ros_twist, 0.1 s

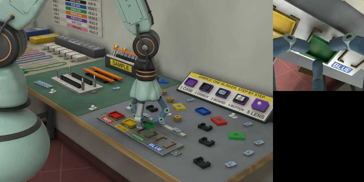R 290 -229 836, -1 0 -100, -1 -100 0, 34, tips 0 -23 131, 23 12 132, -23 12 133. Base. Camera -369 -965 1327, 60 71 -36, 76 -65 0

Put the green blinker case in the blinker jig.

twist: {linear: {x: -0.005, y: -0.006, z: -0.009}, angular: {x: 0.06, y: -0.06, z: 0.00}}
gripper: {position: 0.020}
thumb: {thumb_x: 0.000, thumb_y: 0.000, thumb_z: 0.000}
index: {index_x: 0.000, index_y: 0.000, index_z: 0.000}
middle: {middle_x: 0.000, middle_y: 0.000, middle_z: 0.000}
cmd_vel: {linear: {x: 0.000, y: 0.000}, angular: {z: 0.00}}
